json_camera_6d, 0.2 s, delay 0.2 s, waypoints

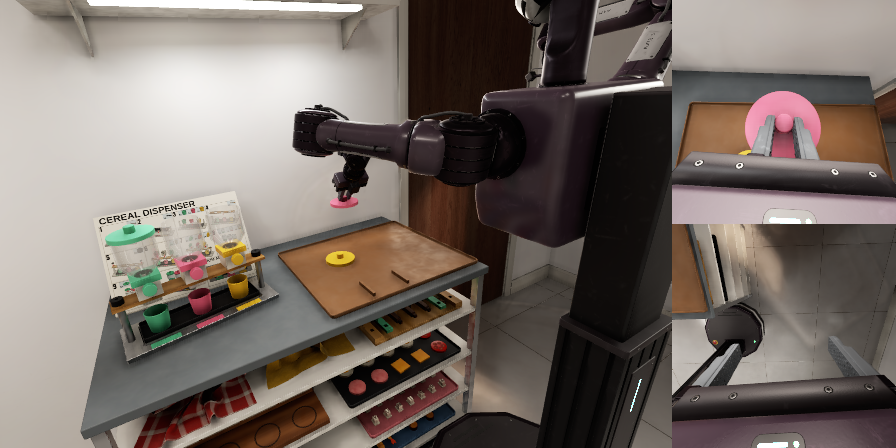R 704 -337 1113, 8 93 36, 85 -25 46, 110. L 30 -98 1208, -19 51 84, 91 -22 34, 22. Base. Camera 1355, -8 -93 -36
{"right": {"position": [0.704, -0.337, 1.113], "rotation": [-0.514, -0.274, 0.813, 0.854, -0.249, 0.457], "gripper": 0.110}, "left": {"position": [0.030, -0.098, 1.208], "rotation": [-0.356, -0.830, 0.430, 0.915, -0.215, 0.341], "gripper": 0.022}, "base": [0.000, 0.000, 0.000]}

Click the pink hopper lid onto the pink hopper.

{"right": {"position": [0.704, -0.337, 1.114], "rotation": [-0.512, -0.272, 0.815, 0.855, -0.251, 0.454], "gripper": 0.110}, "left": {"position": [-0.044, -0.108, 1.139], "rotation": [-0.525, -0.780, 0.341, 0.781, -0.282, 0.557], "gripper": 0.000}, "base": [0.000, 0.000, 0.000]}
